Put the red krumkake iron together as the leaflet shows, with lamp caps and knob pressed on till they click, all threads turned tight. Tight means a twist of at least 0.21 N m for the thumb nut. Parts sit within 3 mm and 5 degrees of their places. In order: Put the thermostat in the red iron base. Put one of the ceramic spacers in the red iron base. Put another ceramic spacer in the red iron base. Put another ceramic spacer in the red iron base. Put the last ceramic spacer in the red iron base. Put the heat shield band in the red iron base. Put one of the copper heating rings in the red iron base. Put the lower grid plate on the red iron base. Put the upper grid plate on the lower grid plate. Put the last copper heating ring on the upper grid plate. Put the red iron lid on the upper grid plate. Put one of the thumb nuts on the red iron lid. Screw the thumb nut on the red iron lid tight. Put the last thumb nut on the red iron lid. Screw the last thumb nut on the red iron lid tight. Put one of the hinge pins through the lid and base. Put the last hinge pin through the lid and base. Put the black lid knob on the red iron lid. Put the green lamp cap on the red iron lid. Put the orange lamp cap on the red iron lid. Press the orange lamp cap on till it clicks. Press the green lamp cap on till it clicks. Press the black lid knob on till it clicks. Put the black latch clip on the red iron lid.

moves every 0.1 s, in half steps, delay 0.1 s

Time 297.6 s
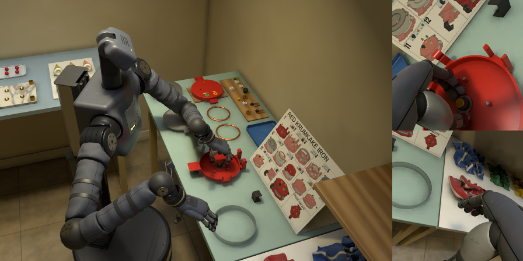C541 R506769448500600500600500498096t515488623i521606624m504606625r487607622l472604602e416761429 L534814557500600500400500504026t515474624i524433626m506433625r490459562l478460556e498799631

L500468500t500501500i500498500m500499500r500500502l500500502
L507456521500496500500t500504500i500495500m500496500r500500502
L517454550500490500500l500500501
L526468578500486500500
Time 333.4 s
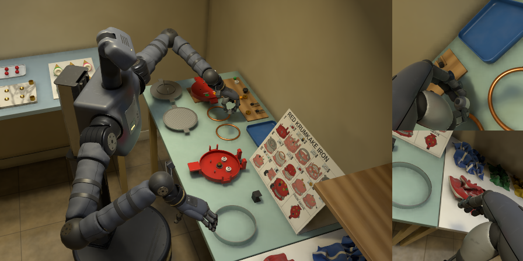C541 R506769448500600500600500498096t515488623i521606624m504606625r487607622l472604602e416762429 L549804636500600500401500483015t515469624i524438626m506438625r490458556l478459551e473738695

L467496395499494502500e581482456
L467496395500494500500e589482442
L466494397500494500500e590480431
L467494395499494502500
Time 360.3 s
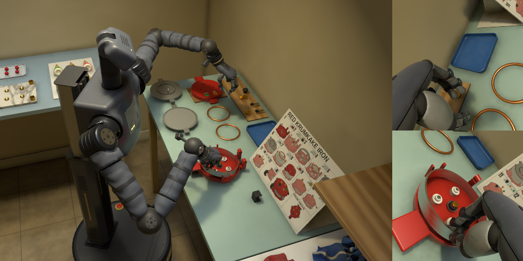C541 R521805542501600501571499570000t514541623i524551625m506552625r490543556l478542551e466794465 L543776644500600500406500535025t515473625i524433626m506433625r490460566l479461559e457741700

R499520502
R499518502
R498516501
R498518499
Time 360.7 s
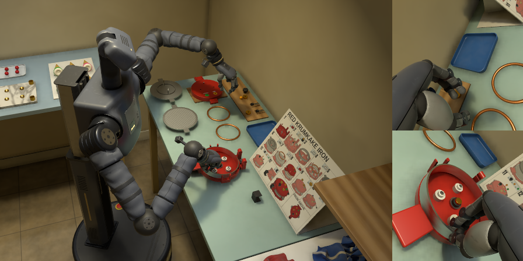C541 R521808543501600501571498570000t514541623i524550625m506552625r490543556l478542551e464796465 L543776644500600500406500535025t515473625i524433626m506433625r490460566l479461559e457741700

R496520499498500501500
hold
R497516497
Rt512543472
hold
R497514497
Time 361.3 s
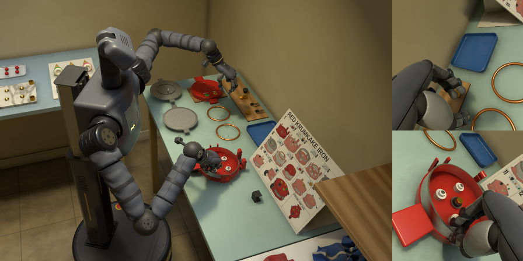C541 R520809543502600501571498570000t514541623i524550625m506552625r490543556l478542551e463796465 L543776644500600500406500535025t515473625i524433626m506433625r490460566l479461559e457741700

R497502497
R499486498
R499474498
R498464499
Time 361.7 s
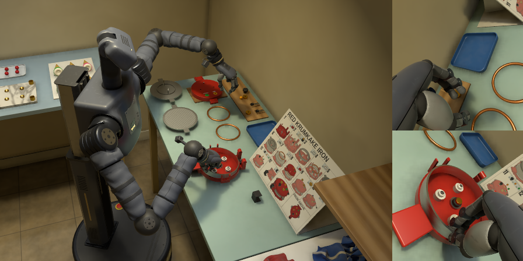C541 R520807542501600500571499570000t515541623i524550625m506552625r490543556l478542551e464796465 L543777644499600500406500535025t515473625i524433626m506433625r490460566l479461559e457741700

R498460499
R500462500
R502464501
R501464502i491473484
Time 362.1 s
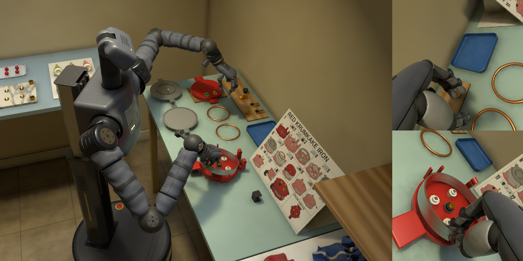C541 R520799542501600500571499570000t515541623i524551626m506552625r490543556l478542551e468792465 L543776644500600500406500535025t515473625i524433626m506433625r490460566l479461559e457741700

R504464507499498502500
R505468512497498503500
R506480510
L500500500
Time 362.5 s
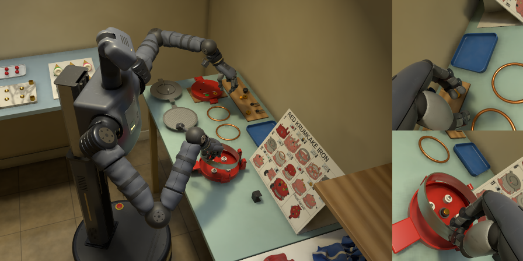C541 R521792544499600499571502571000t515541623i524551626m506552625r490543556l478542551e475788468 L543776644500600500406500535025t515473625i524433626m506433625r490460566l479461559e457741700

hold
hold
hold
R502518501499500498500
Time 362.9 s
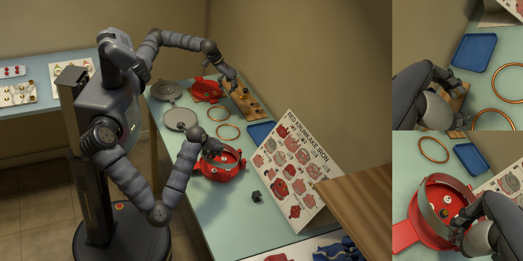C541 R521792544499600499571502571000t515541623i524551626m506552625r490543556l478542551e475788469 L543776644500600500406500535025t515473625i524433626m506433625r490460566l479461559e457741700

R502534499497500495500
R501540498
R499534498
R497532497
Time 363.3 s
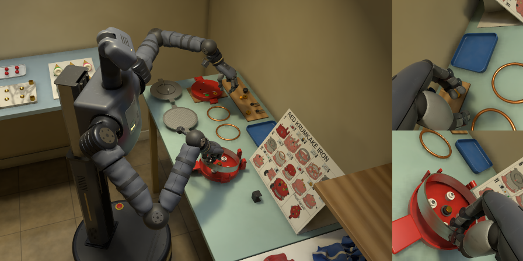C541 R522800544501600497570501571000t515541623i524551626m506552625r490543556l478542551e471791467 L543776644500600500406500535025t515473625i524433626m506433625r490460566l479461559e457741700

R497528495
R497526497
R499522498
R499520498
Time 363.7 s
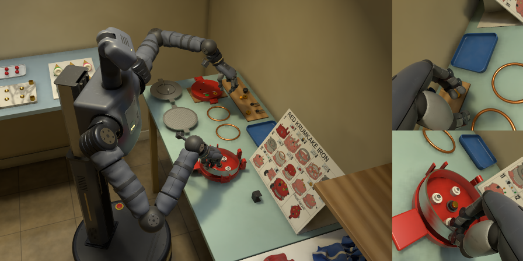C541 R521805543501600497571501571000t515541623i524551625m506552625r490543556l478542551e468794466 L543776644500600500406500535025t515473625i524433626m506433625r490460566l479461559e457741700

R500518500
R500516500t512543472m497475481
R499516498
R497516497
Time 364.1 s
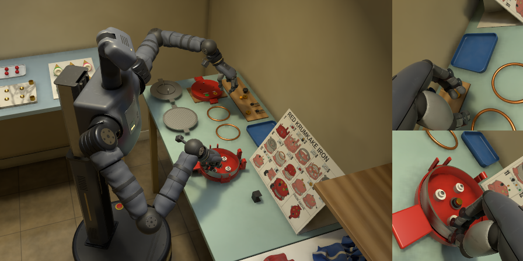C541 R521809543501600498571501571000t515540623i524550625m506551625r490543556l478542551e466795466 L543776644500600500406500535025t515473625i524433626m506433625r490460566l479461559e457741700

R497514497
hold
hold
hold
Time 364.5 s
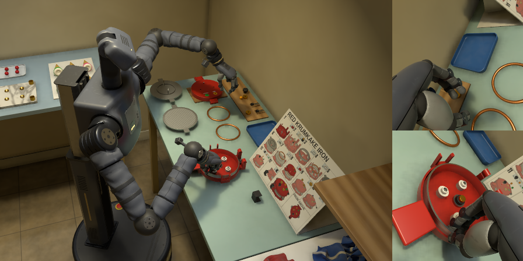C541 R521811543501600498571501571000t515540624i524550625m506551625r490543556l478542551e464796465 L543776644500600500406500535025t515473625i524433626m506433625r490460566l479461559e457741700

Lt500501500i499498501m500501500
Rt512544471 Lt500509501i498489502m499509494
Lt500523502i497475502m499519478
Lt500533499i494468498m499520462
Lt500530497i496473496m499512461
Lm500505472
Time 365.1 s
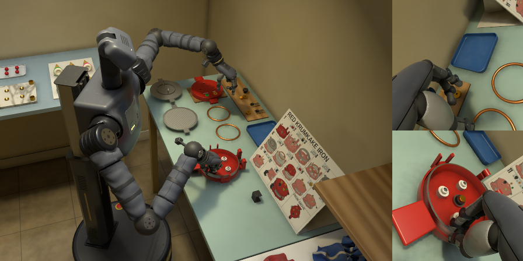C541 R521811543501600498571501571000t515540624i524550625m506551625r490543556l478542551e464796465 L543776644500600500406500535055t515499626i521405627m504454595r490460566l479461559e457741700

Li496494498m501503490
Lm501501494
hold
Rt507525489i495486493m498487492 L498508493500506500500t501488501i499508501
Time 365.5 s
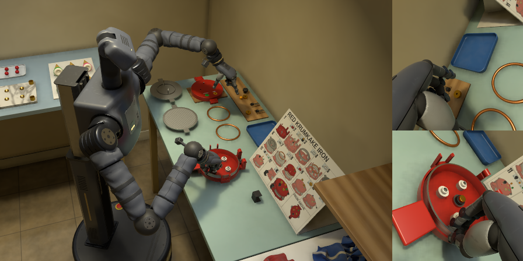C541 R521811543501600498571501571000t515540624i524550625m506551625r490543556l478542551e464796465 L543776644500600500406500535071t515512623i516394624m506457577r490460566l479461559e457741700

Rt500501500i500499500m500499500 L493524479501514498500t500484501i499511502
Rt500499500i501501500m500501500 L487544463502522499500t500486499i499512501
Rt500498500i501503500m498503500 L483562450502528501500t500490494i500513493
Rt500497499i500504499m499503499 L481576443500532500500t500489486i500511490
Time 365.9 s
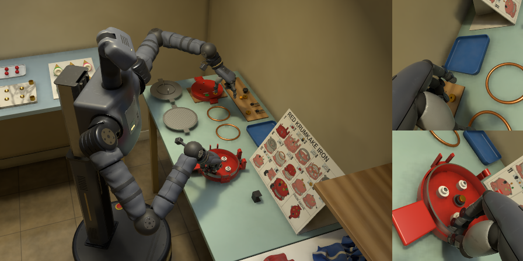C541 R521811543501600497571501571000t515537624i524552626m507553625r490543556l478542551e464796465 L541783639500600501411500546049t515496624i515407626m506456574r490460566l479461559e458741700

Rt500493499i501512500m500509499r500499502l500499501 L480586445500534500500t501490484i501512483
Rt500493500i500509500m500508500r500499504l501498505 L483590456500528500500t501491488i501510488
Rt500496501i500506500l500499504 L490594476498514499500t501488494i501510493
R499492498t500500501r500499507l501498504 L496582491498506499500t501490498i501510498
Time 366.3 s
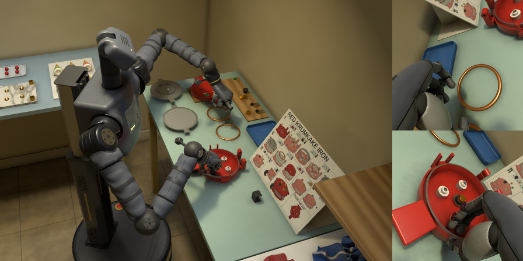C541 R521811543501600497571501571014t515532624i524561625m507560624r490542558l478541552e464796465 L538799629500600501422499563030t516485608i516422610m506456574r490460566l479461559e462741699

R498476493500502500500r500499505l500499504 L499560498t501488499i501512499
R496466476500506500500r500499505l501499504 L500536500t501493500i501506500
R494468448500512500500l500500503 Li501505500
R488472424500518500500 L498502499t500504500
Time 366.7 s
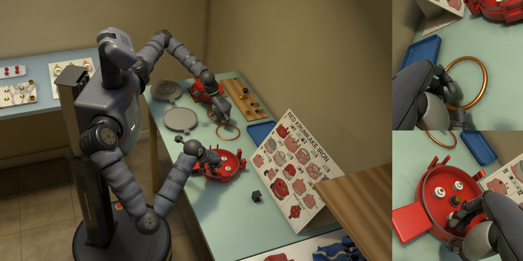C541 R520807540501600497572501569015t515532625i524562625m507562625r490541565l479539558e465794464 L538813628500600500424500565011t517472606i517434608m506456574r490460566l479461559e466742698

R486472409500522500500l500500501 Lt500503499i501507498m500500498r500499499l500500499
R485468403500524500500 Lt500499500i500501500m500501500r500499500l500500501
R485468403502524501500 Lm500500501
R485470405502524501500 Lt500499500i500499500m500500501r500500501l501500501
